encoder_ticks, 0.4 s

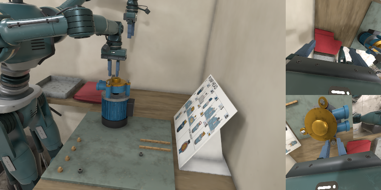R joints 102 -1 -99 85 -77 82 -6, 405 88 244, 0 0 -100, -100 1 0, 23. L joints -25 129 31 92 125 -88 20, 440 373 396, 0 0 -100, 0 -100 0, 110. Torso joints 469. Base. Camera 602 -899 553, -5 93 -38, 99 8 8
3213,2040,923,3015,1174,2985,1983,23,1760,3520,2397,3093,3469,1043,2281,110,469,0,0,2048

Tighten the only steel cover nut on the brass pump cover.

3180,2042,960,3012,1141,3022,1396,23,1760,3520,2397,3093,3470,1043,2281,110,469,0,0,2048
